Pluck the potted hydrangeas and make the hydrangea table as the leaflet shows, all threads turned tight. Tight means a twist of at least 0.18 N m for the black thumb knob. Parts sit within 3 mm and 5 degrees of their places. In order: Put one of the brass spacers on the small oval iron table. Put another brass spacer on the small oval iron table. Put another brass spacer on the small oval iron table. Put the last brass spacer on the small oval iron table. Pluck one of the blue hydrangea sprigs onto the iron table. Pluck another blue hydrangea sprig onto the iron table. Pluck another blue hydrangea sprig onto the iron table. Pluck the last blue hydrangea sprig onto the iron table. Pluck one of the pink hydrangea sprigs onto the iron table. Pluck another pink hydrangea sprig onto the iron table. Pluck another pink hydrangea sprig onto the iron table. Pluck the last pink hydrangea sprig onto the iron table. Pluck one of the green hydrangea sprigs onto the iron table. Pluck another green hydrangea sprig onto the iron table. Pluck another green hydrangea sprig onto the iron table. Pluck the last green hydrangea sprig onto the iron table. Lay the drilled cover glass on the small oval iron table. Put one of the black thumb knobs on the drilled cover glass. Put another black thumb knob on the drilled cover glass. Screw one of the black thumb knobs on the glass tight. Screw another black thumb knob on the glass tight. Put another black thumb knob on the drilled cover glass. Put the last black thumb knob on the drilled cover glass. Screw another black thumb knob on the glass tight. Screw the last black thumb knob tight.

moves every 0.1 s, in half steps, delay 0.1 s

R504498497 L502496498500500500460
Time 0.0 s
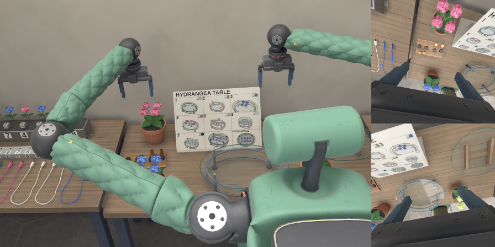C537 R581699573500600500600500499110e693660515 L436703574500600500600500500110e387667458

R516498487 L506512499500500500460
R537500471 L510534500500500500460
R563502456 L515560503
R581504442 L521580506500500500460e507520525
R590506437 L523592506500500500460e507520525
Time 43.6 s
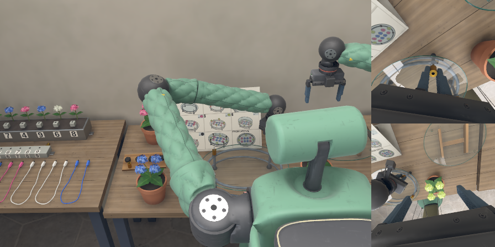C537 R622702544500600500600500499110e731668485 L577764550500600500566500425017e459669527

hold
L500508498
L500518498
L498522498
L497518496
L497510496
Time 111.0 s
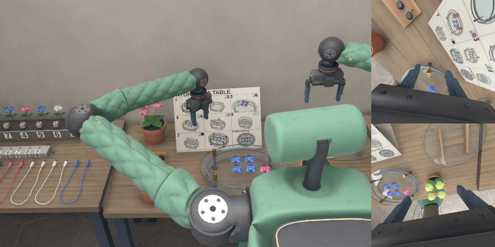C537 R621702544500600500600500499110e731668485 L499737571500600500576500566060e404672487

L427486568e506506509
L428486570
L428486570
L430486570
L428486572e524504530
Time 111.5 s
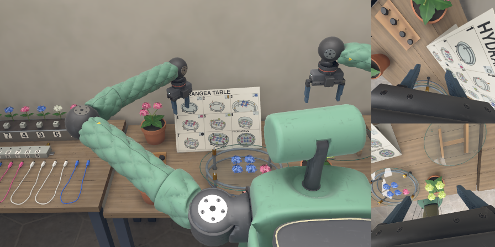C537 R621702544500600500600500499110e731668485 L478734590501600499576500565060e403673488

L428486572e529500533
L430486572502502502500e531504537
L430490572e536506542
L430496572
L442506560
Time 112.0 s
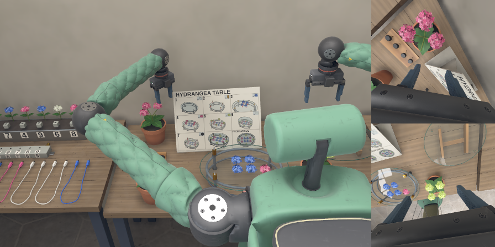C537 R621702544500600500600500499110e731668485 L458732611501600500577500564060e408673493

L462520538
L483520517502502502500
L495510505
hold
hold
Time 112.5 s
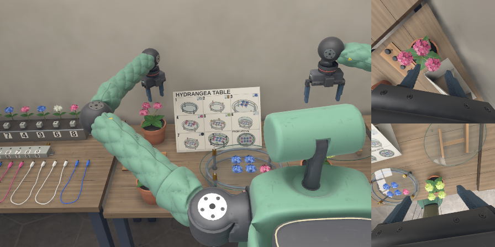C537 R621702544500600500600500500110e731668485 L448736621500600500577500563060e412676498

L504496497
hold
hold
L506496497
L506494497
